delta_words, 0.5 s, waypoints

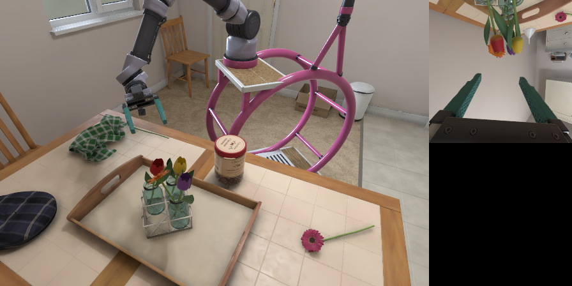R -187 375 577, 39 20 -90, 92 -11 38, 80. Camera 1435, 0 61 79, 100 -1 0

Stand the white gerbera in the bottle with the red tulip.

R left 93 down 42 away 173 tipaway 12 ccw 19 tipleft 15 open 1
